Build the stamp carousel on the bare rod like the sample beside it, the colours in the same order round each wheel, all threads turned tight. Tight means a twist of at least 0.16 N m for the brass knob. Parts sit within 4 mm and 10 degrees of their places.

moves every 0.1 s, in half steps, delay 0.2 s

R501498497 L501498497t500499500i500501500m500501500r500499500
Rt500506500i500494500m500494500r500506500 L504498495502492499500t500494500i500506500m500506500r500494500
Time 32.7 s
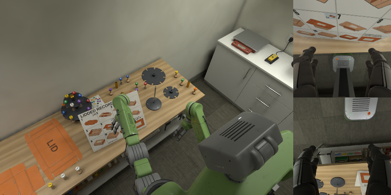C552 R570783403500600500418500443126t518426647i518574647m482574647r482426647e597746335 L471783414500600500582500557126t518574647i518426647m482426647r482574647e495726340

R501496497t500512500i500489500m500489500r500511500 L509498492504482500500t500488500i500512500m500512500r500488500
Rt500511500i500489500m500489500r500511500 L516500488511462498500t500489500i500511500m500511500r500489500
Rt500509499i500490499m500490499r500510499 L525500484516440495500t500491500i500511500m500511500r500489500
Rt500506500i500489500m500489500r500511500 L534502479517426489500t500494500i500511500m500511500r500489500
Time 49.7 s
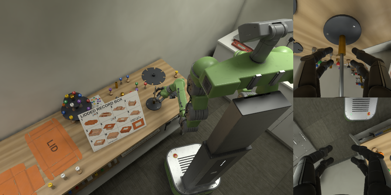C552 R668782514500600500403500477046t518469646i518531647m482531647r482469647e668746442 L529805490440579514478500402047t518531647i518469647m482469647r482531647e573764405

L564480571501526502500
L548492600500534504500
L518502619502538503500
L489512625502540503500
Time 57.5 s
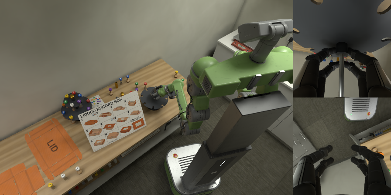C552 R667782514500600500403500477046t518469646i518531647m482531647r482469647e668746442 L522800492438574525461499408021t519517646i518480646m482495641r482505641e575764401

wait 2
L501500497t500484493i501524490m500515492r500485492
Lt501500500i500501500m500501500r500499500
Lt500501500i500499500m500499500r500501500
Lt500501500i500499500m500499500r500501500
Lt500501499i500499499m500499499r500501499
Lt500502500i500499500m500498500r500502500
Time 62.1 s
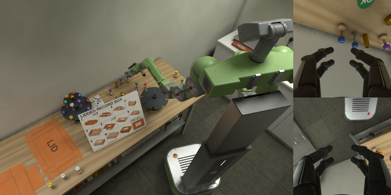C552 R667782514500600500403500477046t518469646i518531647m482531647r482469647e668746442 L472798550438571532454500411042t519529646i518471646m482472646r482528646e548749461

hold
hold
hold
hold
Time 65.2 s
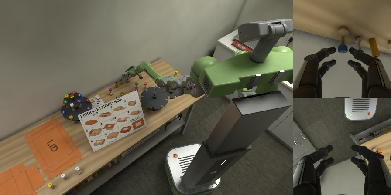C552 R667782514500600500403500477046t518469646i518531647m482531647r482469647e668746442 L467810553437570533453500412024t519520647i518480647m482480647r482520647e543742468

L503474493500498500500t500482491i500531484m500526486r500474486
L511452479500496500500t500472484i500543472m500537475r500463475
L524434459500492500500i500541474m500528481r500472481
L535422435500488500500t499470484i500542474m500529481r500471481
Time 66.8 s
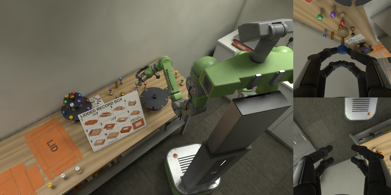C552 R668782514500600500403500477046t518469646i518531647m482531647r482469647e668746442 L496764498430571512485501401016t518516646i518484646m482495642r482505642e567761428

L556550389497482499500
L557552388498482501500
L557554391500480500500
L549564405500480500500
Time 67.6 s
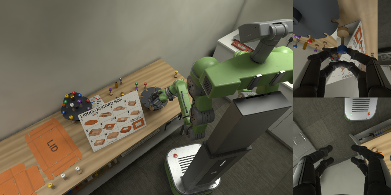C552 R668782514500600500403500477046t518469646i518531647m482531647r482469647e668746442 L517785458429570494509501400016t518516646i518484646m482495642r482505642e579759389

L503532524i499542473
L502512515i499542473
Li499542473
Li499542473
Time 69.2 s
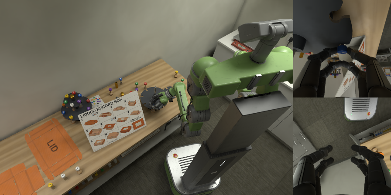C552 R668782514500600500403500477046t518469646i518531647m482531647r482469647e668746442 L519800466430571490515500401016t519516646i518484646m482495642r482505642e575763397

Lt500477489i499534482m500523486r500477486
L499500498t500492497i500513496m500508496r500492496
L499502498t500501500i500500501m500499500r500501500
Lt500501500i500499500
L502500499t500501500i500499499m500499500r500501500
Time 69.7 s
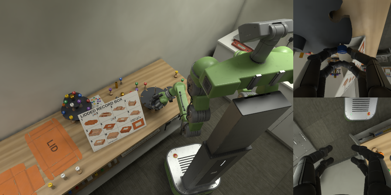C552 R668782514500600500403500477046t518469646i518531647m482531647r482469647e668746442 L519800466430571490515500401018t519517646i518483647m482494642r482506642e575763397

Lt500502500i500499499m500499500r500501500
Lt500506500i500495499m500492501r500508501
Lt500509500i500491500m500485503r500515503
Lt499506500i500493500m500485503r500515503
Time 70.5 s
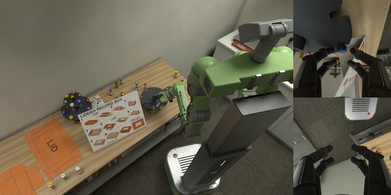C552 R668782514500600500403500477046t518469646i518531647m482531647r482469647e668746442 L520799466430571490515500401038t518527646i518473646m482476646r482524646e575763397

L510406501501506494500
L504386500501508490500m500499500r500501500
L497382502500510488500
L485388510500512488500
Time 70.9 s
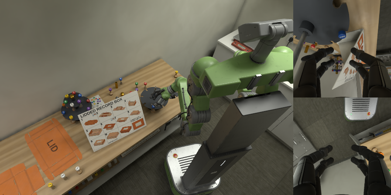C552 R668782514500600500403500477046t518469646i518531647m482531647r482469647e668746442 L522781467433574494510500401041t519529646i518471646m482472646r482528646e575761399

L465414527501512490500
L441446549501512490500
L420472569500512488500
L408488579498512489500
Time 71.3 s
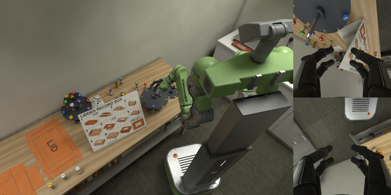C552 R668782514500600500403500477046t518469646i518531647m482531647r482469647e668746442 L517764471438579499502501400041t519529646i518471646m482471646r482529646e574758408

L406500583499512491500
L408512579501514490500
L419534567501514490500
L435562555501514490500
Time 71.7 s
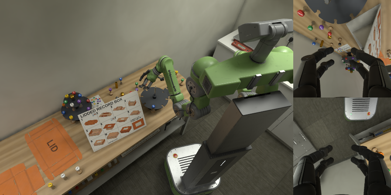C552 R668782514500600500403500477046t518469646i518531647m482531647r482469647e668746442 L498763488445583503494499400041t519529646i518471646m482471646r482529646e565757430

L449590544501514490500
L458608538501514490500
L463614535501512490500
L464612532501512490500
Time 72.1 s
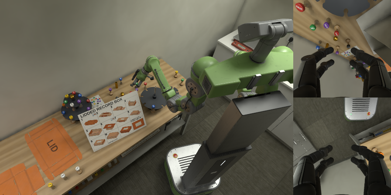C552 R667782514500600500403500477046t518469646i518531647m482531647r482469647e668746442 L485777499453588507484499401042t519529646i518471646m482471646r482529646e555757439

L472592527502510492500
L483566518501508494500
L492538510
L498516501502502499500
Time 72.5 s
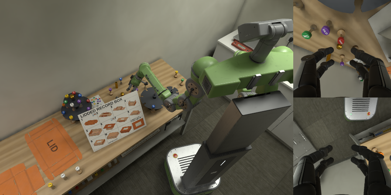C552 R667782514500600500403500477046t518469646i518531647m482531647r482469647e668746442 L478798506460591509477500403042t519529646i518471646m482471646r482529646e551758442

hold
L503500498
hold
L500512500t500499500i500501500
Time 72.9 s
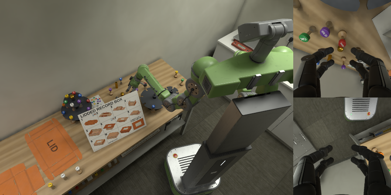C552 R668782514500600500403500477046t518469646i518531647m482531647r482469647e668746442 L477801507461591510476501403042t519529646i518471646m482471646r482529646e550758442

L495530503498500501500t500492498i500511497m500512497r500488497
L490542504t500499500i500502500m500502500r500498500
L489540502t500496500i500507499m500507499r500493499
L493528500t500486496i500519494m500519494r500481494
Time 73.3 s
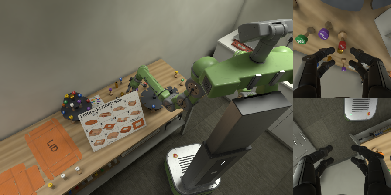C552 R667782514500600500403500477046t518469646i518531647m482531647r482469647e668746442 L476807507460591509476500403031t519524645i518477645m482477645r482523645e550758443

L497512499t500498500i500503500m500503500r500497500
Lt500505502i500492503m500492503r500508503
Lt500507502i500490503r500513504
hold
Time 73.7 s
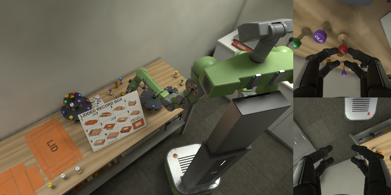C552 R668782514500600500403500477046t518469646i518531647m482531647r482469647e668746442 L475811508460591510476500403026t519522646i518480645m482482645r482518645e549758443

Lt500494500i500506500m500507500r500493500
Lt500488500i500512500m500512500r500488500
Lt500488500i500512500m500508500
Lt500498500i500506500m500506500
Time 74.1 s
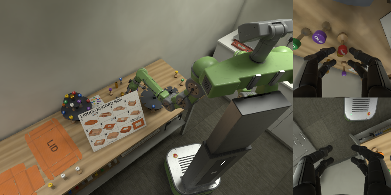C552 R667782514500600500403500477046t518469646i518531647m482531647r482469647e668746442 L475811508460591510476500403028t519522647i518478647m482480647r482520647e549758443

L503492498t500494497i500511495m500509496r500492496
L502482499t500483492i500526487m500523488r500479489
L499456498t500473486i500536479m500532480r500469481
L501426497500502500500t500472485i500536479r500474483
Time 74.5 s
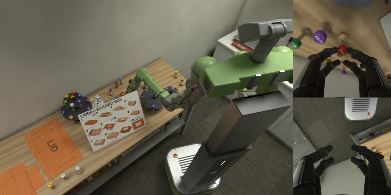C552 R667782514500600500403500477046t518469646i518531647m482531647r482469647e668746442 L475809508460591510476500403018t519518647i518483647m482494643r482506643e549758443

L507402500500504500500t499472485i500537478m500527483r500474483
L520394506500504500500i500538477m500527482r500473482
L546412516500504500500t500472485i500539476m500528481r500472481
L579446531499506498500
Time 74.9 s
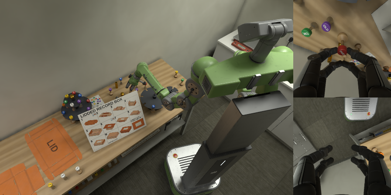C552 R667782514500600500403500477046t518469646i518531647m482531647r482469647e668746442 L476791508460591511473500404017t518516646i518484646m482495642r482505642e549756444

L607474542499506498500
L621490547499506498500
L628496550500506500500
L628500550500506500500
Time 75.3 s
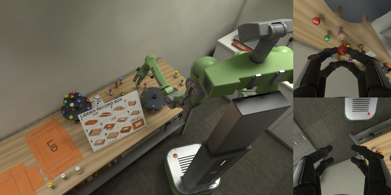C552 R667782514500600500403500477046t518469646i518531647m482531647r482469647e668746442 L493784515461591512470500405017t519516646i518484646m482495642r482505642e553756446

L618510544500506500500
L599526537501506497500
L571548519501506497500
L537568495
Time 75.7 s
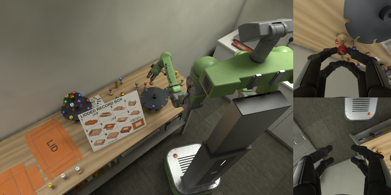C552 R668782514500600500403500477046t518469646i518531647m482531647r482469647e668746442 L521787526461591514466500406017t519516646i518484646m482495642r482505642e564757448

L511566476502504499500
L499540472
L497518476
hold
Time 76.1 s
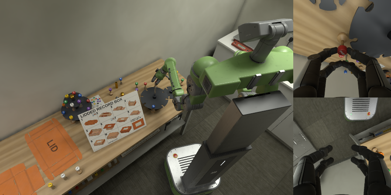C552 R668782514500600500403500477046t518469646i518531647m482531647r482469647e668746442 L525798524462591515463500407017t519516646i518484646m482495642r482505642e566760443

hold
hold
hold
L499500487
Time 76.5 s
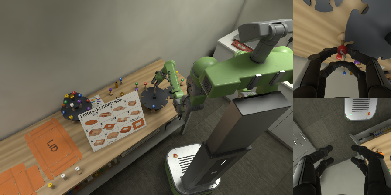C552 R668782514500600500403500477046t518469646i518531647m482531647r482469647e668746442 L525799522462591515463500407017t519516646i518484646m482495642r482505642e566761440

L496502474
L496504467
L498504471
L497508481
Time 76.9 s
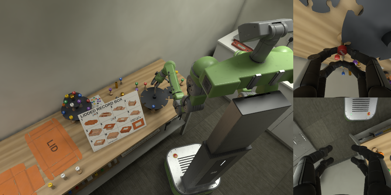C552 R668782514500600500403500477046t518469646i518531647m482531647r482469647e668746442 L525800519462591515463500407017t519516646i518484646m482495642r482505642e567762438

L499510491
hold
hold
hold
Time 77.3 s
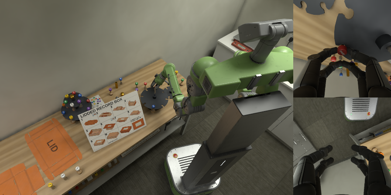C552 R668782514500600500403500477046t518469646i518531647m482531647r482469647e668746442 L524802516462591516463501407017t519516646i518484646m482495642r482505642e567763434

hold
L505500497
L511500495
L518498496
L524498492
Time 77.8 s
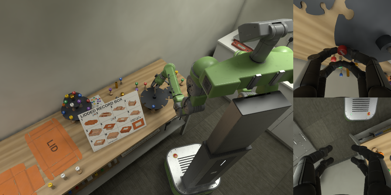C552 R668782514500600500403500477046t518469646i518531647m482531647r482469647e668746442 L525802516462591516463500407017t519516646i518484646m482495642r482505642e568763434

L527500490
L530500488
L529498486
L527498483
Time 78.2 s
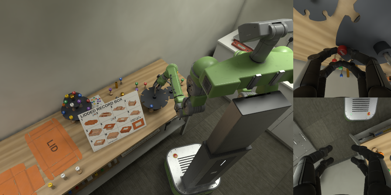C552 R668782514500600500403500477046t518469646i518531647m482531647r482469647e668746442 L529802514462591515463500407017t519516646i518484646m482495642r482505642e569763432

L526498481
L526500481
L523500481
L519500481
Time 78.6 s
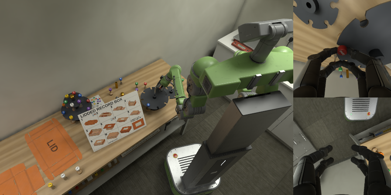C552 R668782514500600500403500477046t518469646i518531647m482531647r482469647e668746442 L535802511462591516463500407017t519516646i518484646m482495642r482505642e570764428

L515500483
L510498486
L507498489
hold
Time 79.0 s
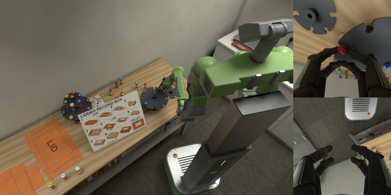C552 R668782514500600500403500477046t518469646i518531647m482531647r482469647e668746442 L539802508462591516463500407017t519516646i518484646m482495642r482505642e571764424

L502500496
hold
hold
hold
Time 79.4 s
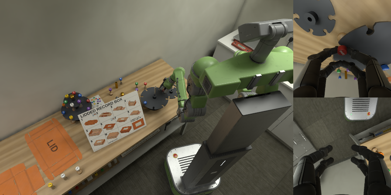C552 R668782514500600500403500477046t518469646i518531647m482531647r482469647e668746442 L540802507462591515463500407017t519516646i518484646m482495642r482505642e571764423

hold
L499500498t500478489i500531483m500522486r500478486
L499502498t500492497i500512496m500508496r500492496
Lt500501500i500500501m500499500r500501500
L501500497t500501500i500499500
Lt500501500i500499500m500499500r500501500
Lt500502500i500498499m500499500r500501500
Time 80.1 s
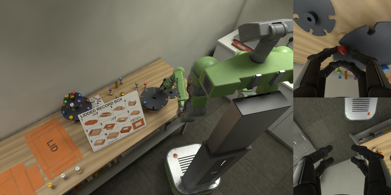C552 R668782514500600500403500477046t518469646i518531647m482531647r482469647e668746442 L540802507462591515463500407021t519518646i518482647m482494643r482507643e571764423

Lt500505500i500495500m500493501r500507501
Lt500511500i500491499m500484502r500515502
L502494499t500507500i500497500m500489502r500511502
L503484498t499510500i500494500m500487502r500513502
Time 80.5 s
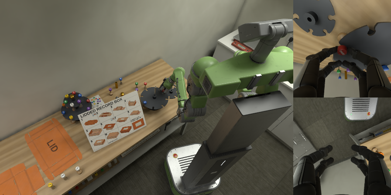C552 R668782514500600500403500477046t518469646i518531647m482531647r482469647e668746442 L540802507462591515463500407028t519522646i518478647m482489644r482511644e571764423

L515468505t499505500i500497500m500491501r500509501
L533454519t500501500i500497500m500493501r500507501
L553452540t500497500m500496501r500504501
L572466559
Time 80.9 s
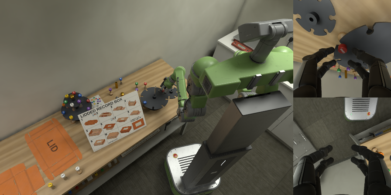C552 R668782514500600500403500477046t518469646i518531647m482531647r482469647e668746442 L541799507462591515463500407044t518532646i518472647m482475646r482525646e572764424

L586488573
L592508579m500499500
L595522580
L595528580499502498500
